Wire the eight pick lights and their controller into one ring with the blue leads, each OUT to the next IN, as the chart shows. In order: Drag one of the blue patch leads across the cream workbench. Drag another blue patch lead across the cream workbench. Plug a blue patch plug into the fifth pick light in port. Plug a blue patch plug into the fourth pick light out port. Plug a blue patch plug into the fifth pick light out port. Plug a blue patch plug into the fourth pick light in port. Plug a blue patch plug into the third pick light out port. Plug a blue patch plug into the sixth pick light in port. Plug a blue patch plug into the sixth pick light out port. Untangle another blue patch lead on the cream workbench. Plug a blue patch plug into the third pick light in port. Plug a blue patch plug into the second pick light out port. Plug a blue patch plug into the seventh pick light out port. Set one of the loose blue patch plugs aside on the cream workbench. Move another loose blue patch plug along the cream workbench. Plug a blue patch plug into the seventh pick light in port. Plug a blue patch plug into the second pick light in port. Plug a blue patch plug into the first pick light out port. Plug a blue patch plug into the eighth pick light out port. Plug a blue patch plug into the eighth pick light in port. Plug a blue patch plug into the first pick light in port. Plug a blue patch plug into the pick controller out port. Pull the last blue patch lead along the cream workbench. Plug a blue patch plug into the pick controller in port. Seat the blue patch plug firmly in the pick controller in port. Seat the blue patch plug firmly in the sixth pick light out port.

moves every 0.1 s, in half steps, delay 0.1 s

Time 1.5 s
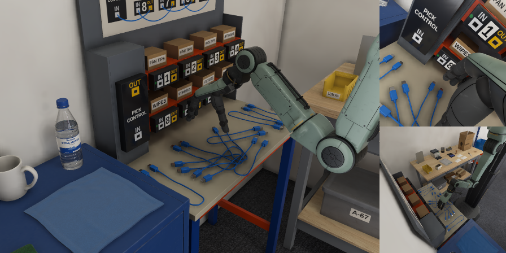C528 R517636512500600500418499557115t519487648i527625649m505626650r484626645e599620446

hold
Rm500498500
Ri497500500m500477498r500488501
Ri495500500m501448482r500451492
Ri493500499m502435455r502429465
Rm502452449r503439437
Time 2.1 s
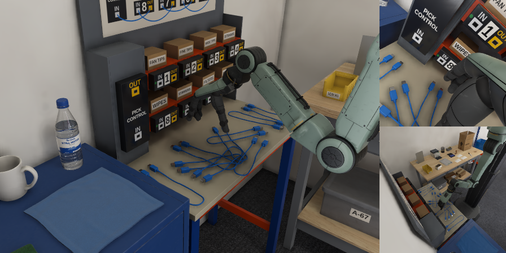C528 R517636512500600500418499557092t519487648i523624649m506574632r483578637e599620446

Rm502478463r503470444
Rm501495485
Rm501498492r500500491
Rm500500494r500500497
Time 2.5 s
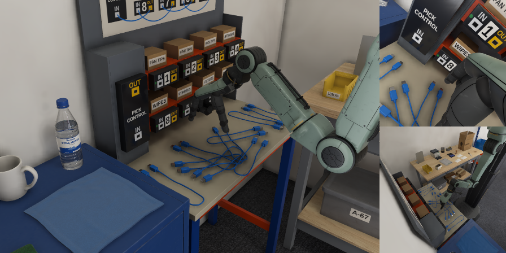C528 R517636512500600500418499557080t520487647i520621650m508553594r486548581e599620446

B502500495
B507500483
B513500468
R499502504 B517499457
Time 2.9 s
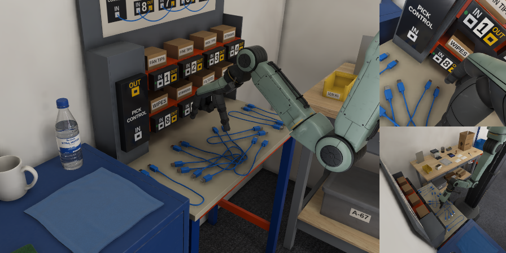C528 R520636519499600501421499561080t520487647i520621650m508553590r486548580e598620449

B519499453
R501500502 B519499456
B515500464
B509500478
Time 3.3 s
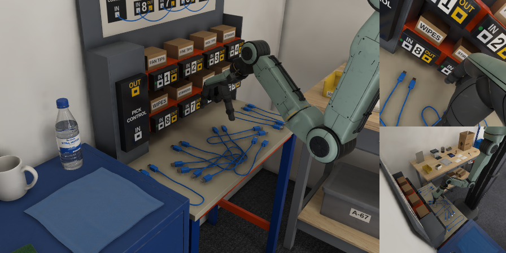C528 R527637538500600500430500571080t520487647i520621650m508553590r486548580e596620458

hold
R499498496
hold
hold
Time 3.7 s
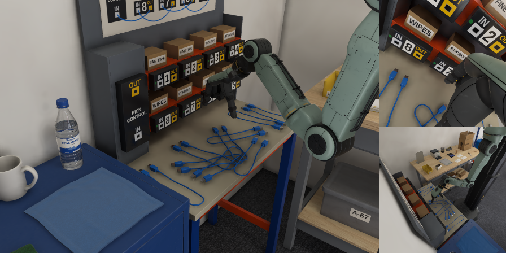C528 R528636540500600500431499572080t520487647i520621650m508553590r486548580e595620459

hold
hold
hold
R504504491499510502500t500501500i499500500
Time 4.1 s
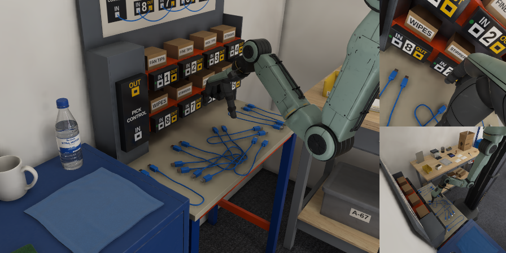C528 R528636540500600500431499572080t520487647i520621650m508553590r486548580e595620459

R511512482499520502500t500504501i500496500
R515518473501528502500t500507501i500493500
R517520467501534504500t500510501i500491500
R519520466499536504500t500511501i500491500
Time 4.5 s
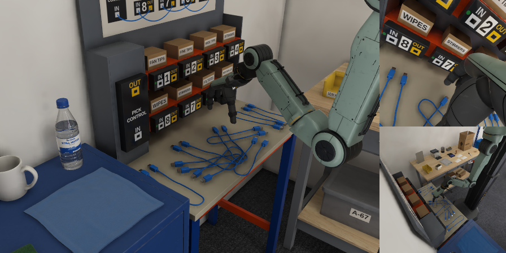C528 R531640534497600501447498585069t520494649i520613650m508553590r486548580e600621450

R519520468499536504500t500511500i500490500
R517522467501536504500t500511500i500489497
R517522467501536504500t500510499i500489491
R519522468499536504500t500509496i501490486
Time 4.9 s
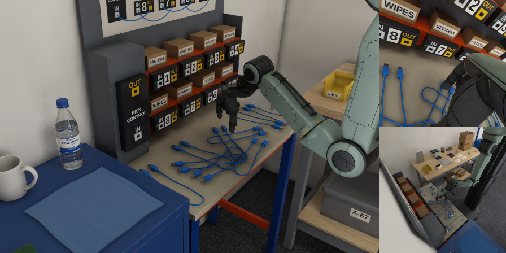C528 R535644527493600502473496596049t520508649i520599647m508553590r486548580e607621442

R519522468499536504500t500510489i502491484
R519522466499536504500t501511483i502491489
R519520466499536504500t502508484i502491495
R517520467499536504500t502508490i502490499
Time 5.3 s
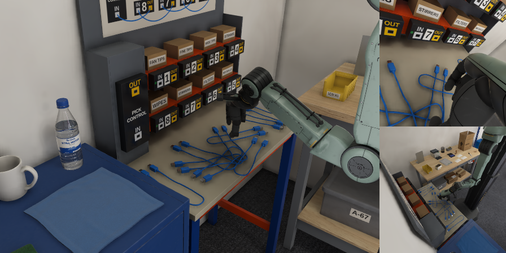C528 R539649519490599504501496600029t521521633i522587631m508553590r486548580e613621438

R517522467499536504500t501508496i501494500
R519524466499536504500t500510499i500495500
R519522466499536504500
R517520467499536504500t500502500
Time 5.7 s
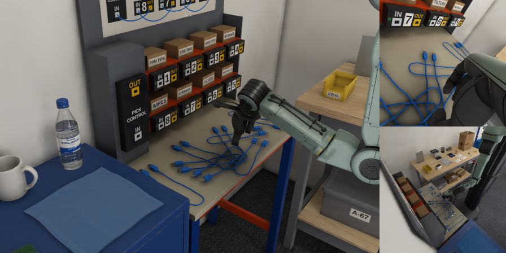C528 R543654512488599507529497596015t522531629i523579631m508553590r486548580e617620437

R517522467497536503500t500501499
R517522467497536503500t500502499
R517520467499534504500t500500499i500498499
R513516473499528504500t501503499i501495498m500500498r500501498
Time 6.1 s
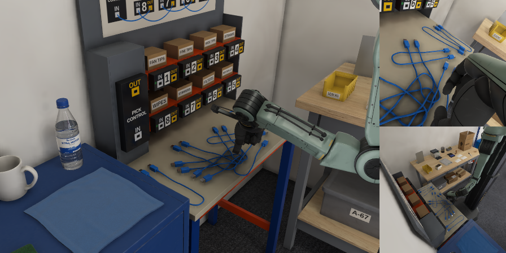C528 R547658505487599511554498584013t522533628i523579631m508553589r486548580e619620438

R509512480497522503500t500501500i500500499m500500501r500501500
R504506491t500502500i500498499m500500499r500500499
R501502498498502499500t500500501i500502501m500500501r500500501
hold
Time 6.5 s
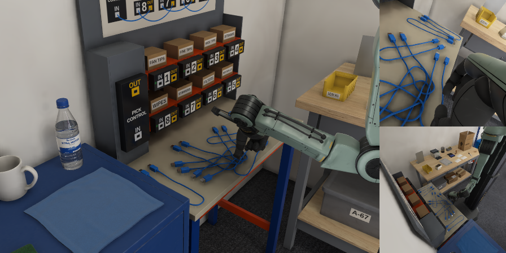C528 R548660502486598511562500578010t522535628i524577630m508552589r486549579e619620438

Rr500500501
R497500503500502500500t500501500i500498500
R485500517502508501500i500499499
R470500536505514503500t501506498i501494498m500500498r500500498
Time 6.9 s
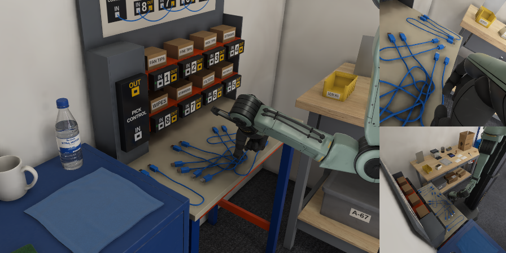C528 R547660504486598512564500577010t522535629i524576630m508552589r486549580e616621439

R453500554509520506500t500503500i500499500m500500501r500499500
R443500566512524509500t500503499i500497499m500500499r500500499
R440500571512526509500t499498501i499501501m500500501r500500501
R440500569512528509500t500499500i500499500
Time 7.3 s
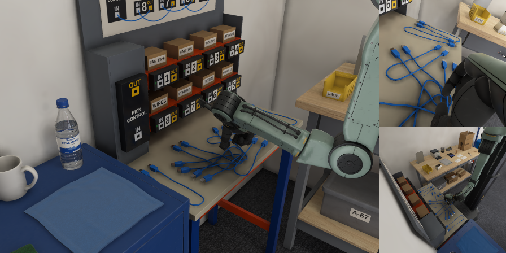C528 R535660518483596522577499564005t523538628i524574629m508552589r486548579e600621446

R440498571514528510500t500503499i501495499m500500498r500500498
R438500571514528510500t500500501i500501500m500500501r500500501
R441508565512526509500t500500501
R449518559511522507500i499504501
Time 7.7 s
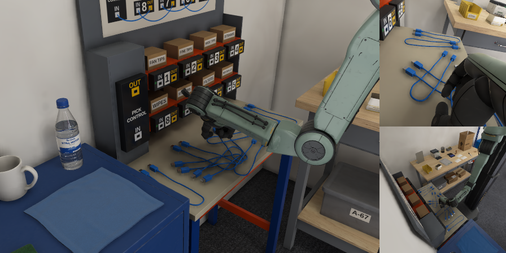C528 R522661534483592535589499546005t522538629i524574630m508552589r486548579e581617456

R468530537507514504500t500499500
R488536513503506503500
R499524502
hold
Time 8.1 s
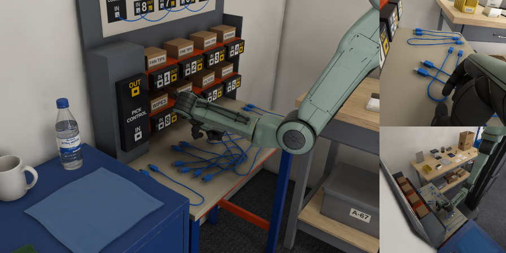C528 R517667540483591539592500540007t522538629i524575630m508552590r486548580e575615460

hold
hold
R509514521500502500500
R516526540500504500500
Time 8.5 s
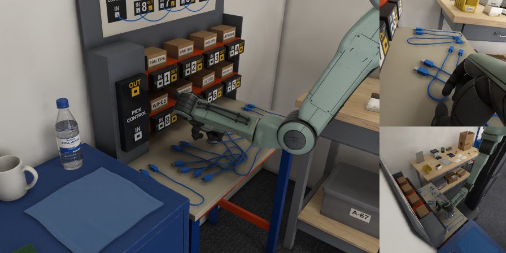C528 R518669541484591539592500539007t522538629i524575630m508552590r486548580e575615461

R513534537500504500500
R508536523500504500500
R504522509
hold
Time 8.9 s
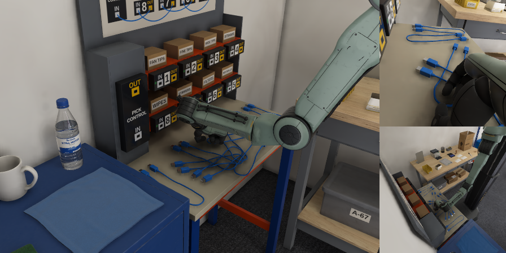C528 R520675547485591539593500537007t522538629i524575630m508552590r486548580e574614464

hold
hold
R500502500
R500506500
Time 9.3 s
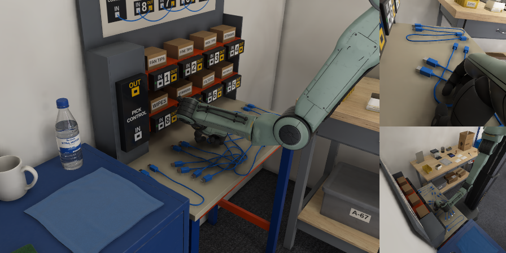C528 R520675547485591539593500537007t522538629i524575630m508552590r486548580e574614464

R500508500
R500508500
R500508500
R500510500
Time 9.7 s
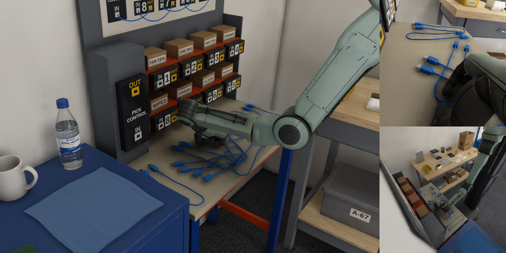C528 R520677547485591539593500537007t522538629i524575630m508552590r486548580e573614464

R500510500
R500512500
R500500500
Ri500500501
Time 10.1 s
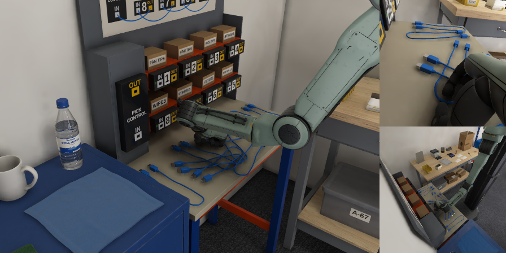C528 R520677547484591539593500537006t523538628i524575630m508552590r486548580e573614464

Rt499499501
hold
hold
Rt499499501
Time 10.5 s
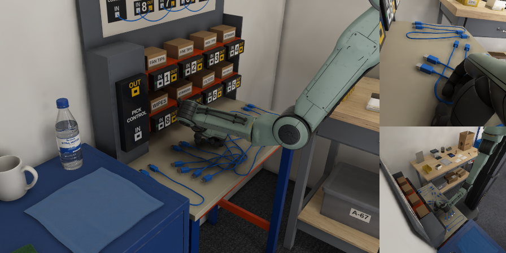C528 R520677547484591539593500537007t523538628i524575631m508552590r486548580e573614464

Rt499501501i500498500
R501506502t500504500i501495500
R501508502
Ri501495500
Ri500495500
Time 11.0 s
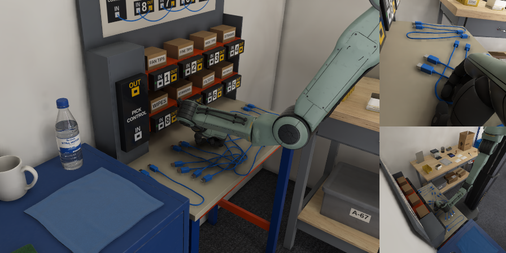C528 R520678547484591539593500537001t523541628i525570631m508552590r486548580e573614464

Rt499502501i500495500
Rt499502501i500495500
Rt499503501i500495500
R499504498t499503500
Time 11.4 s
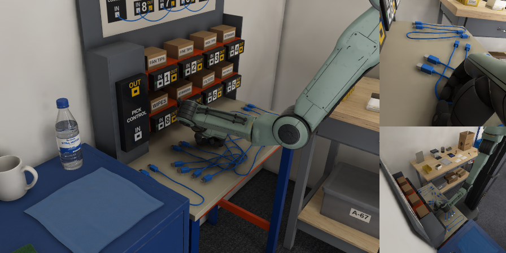C528 R520677547484591539593500537000t523543628i525565631m508552590r486548580e573614464

R485492488500496500500t499504500i501495499
R469476477500492500500t499504500i501495499
R455462467500488500500t500504500
R451458460500486500500t500505500i500499499
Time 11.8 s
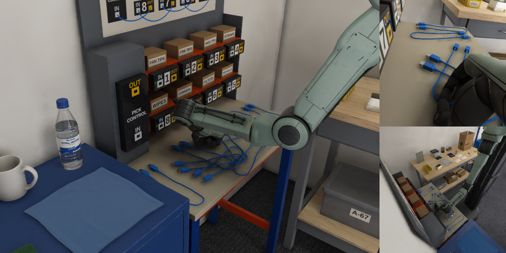C528 R514673543482591538591500542000t523546629i525562632m508552590r486548580e572614462

R452458456500482500500t500505497i501495496m500500499r500500499
R453456452500478500500t501512493i502487492m500500496r500500496
R456450449500476500500t502518488i504481486
R462446449500476500500t503519488i504480486m500500496r500500496
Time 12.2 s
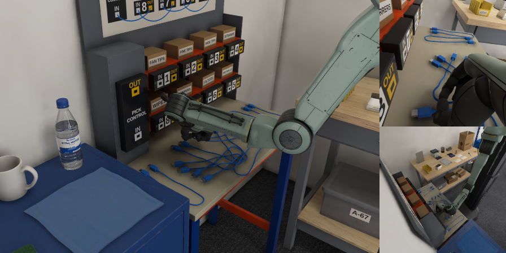C528 R503662532476591535583500556000t523547629i526562631m508552587r486549577e572614458

R472444451498474501500m500500496r500500497
R481442456498470501500m500500496r500500497
R497440466500470500500t503520487m500500496r500501497
R509438480500470500500m500500496r500501497
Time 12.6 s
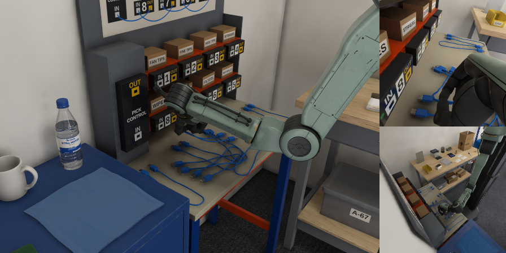C528 R498649522469591529569500572000t523547629i525562631m508552582r486549573e577617453

R522438493500470500500m500500496r500501497
R532438502500470500500m500500496r500501497
R540438506500472500500m500501497r500501497
R543436509499472502500m500501498
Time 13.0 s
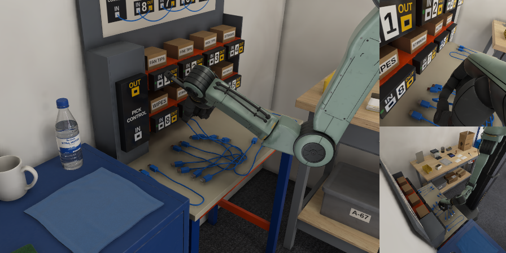C528 R504635521464591521551500586000t523547629i525562631m508553577r486550569e586619451

R540440513499470502500r500501498
R539444518502470501500m500501499
R539452525502472501500r500501499
R537460531500472500500
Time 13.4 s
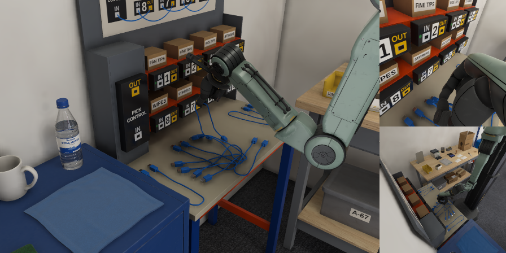C528 R513622524459591512530500595000t523547629i525562631m508554576r486551567e593620451

R537466539500470500500
R537470547500472500500
R537474549500472500500
R535476547502472501500
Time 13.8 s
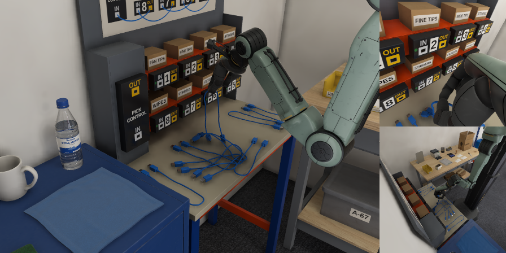C528 R521616533458591502507501600000t523547629i525562631m508554576r486552567e594620455

R531480539502476501500
R525484531500482500500
R512492516500492500500
R503498505
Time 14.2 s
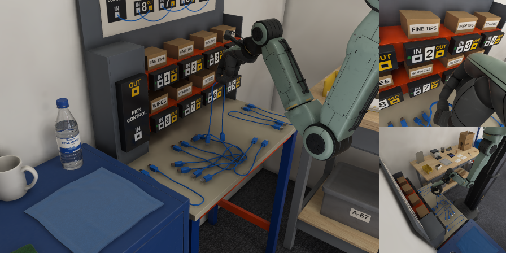C528 R527612540458591497493501600000t523547629i525562631m508554576r486552567e594619460

hold
hold
hold
hold
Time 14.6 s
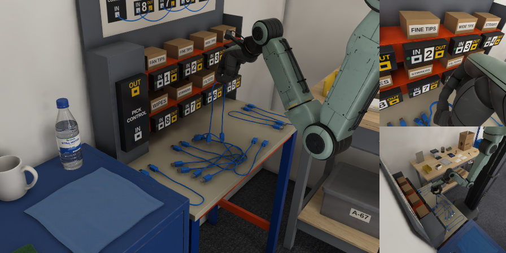C528 R527612540458591497494500600000t523547629i525562631m508554576r486552567e594619460

hold
hold
hold
hold
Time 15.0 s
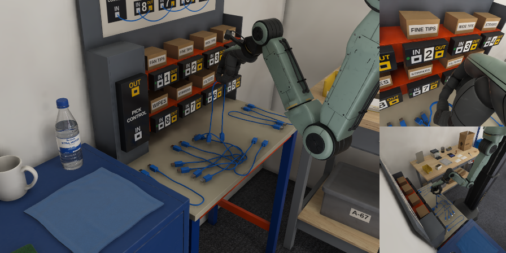C528 R527612540458591497494500600000t523547629i525562631m508554576r486552567e594619460

hold
hold
R501498498500498500500
hold
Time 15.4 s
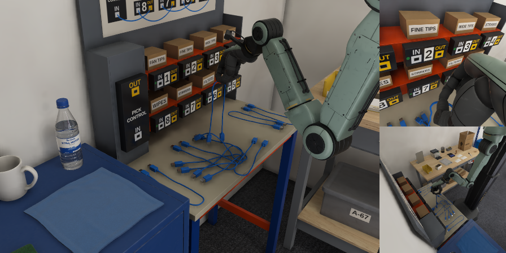C528 R527612540458591497493500600000t523547629i525562631m508554576r486552567e594619460

R500500500
hold
R502500507502498501500
R507500522506492502500
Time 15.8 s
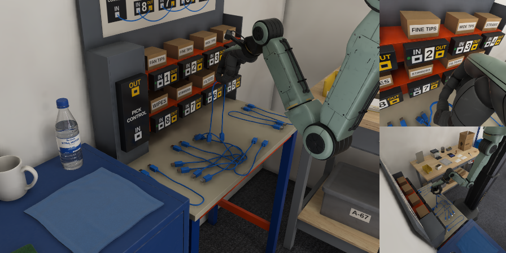C528 R527612540458591497492499600000t523547629i525562631m508554576r486552567e594619460

R510502540509486504500
R513500551511482505500
R514500555513480506500
R514500557513480506500
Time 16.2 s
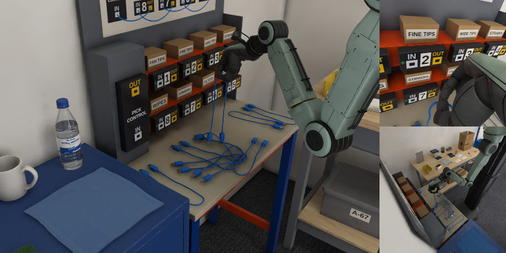C528 R529612551455590498479491597000t523547629i525562631m508554576r486552567e596619463

R514502555513480506500
R514502555515480506500
R516502556515480506500
R516502556513480506500
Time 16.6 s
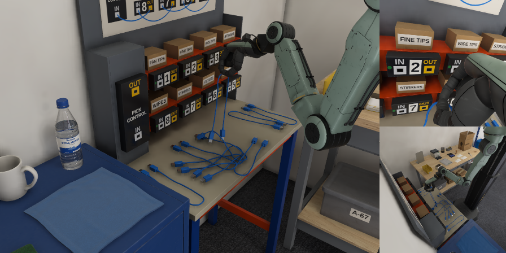C528 R533613563452588500464481591000t523547629i525562632m508554576r486552567e597617470

R516500556513480506500
R514500555515480506500
R514502555515480506500
R514502555513480506500
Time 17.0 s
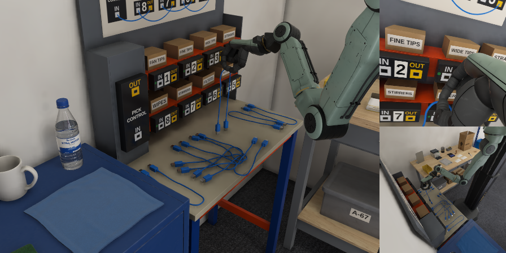C528 R536613576449586501451470582000t523547629i525562632m508554576r486552567e599615479

R515504554511480505500
R516508548509480504500
R516512540505482503500
R520518528502484501500
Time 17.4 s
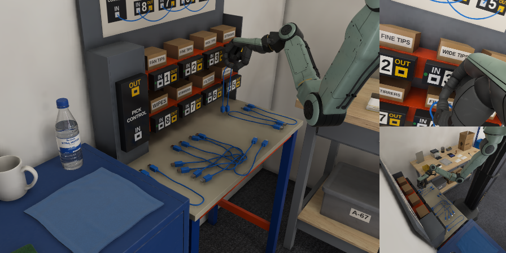C528 R539615587446584498440463571000t523547629i525562632m508554576r486552567e601610490

R528524512501484498500
R546530483495484495500
R560536460490488491500
R565540449490492489500
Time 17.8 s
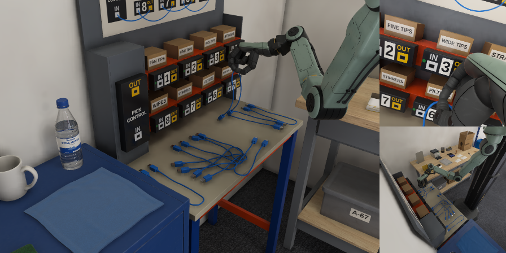C528 R549622584450586489431468565000t523547629i525562632m508554576r486552567e604609492

R566542447489496487500
R563546448487498486500
R560552452487500486500
R560556454489500489500
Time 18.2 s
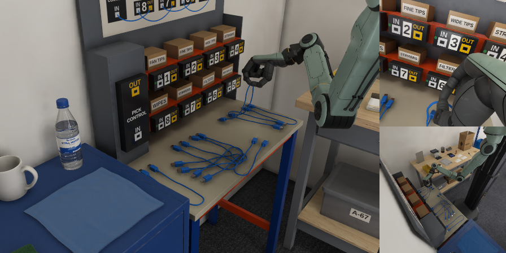C528 R563632572458589482428480566000t523547629i525562632m508554576r486552567e608613484

R557558455489498489500
R555562457489498487500
R552566458489500487500
R549572461489500487500
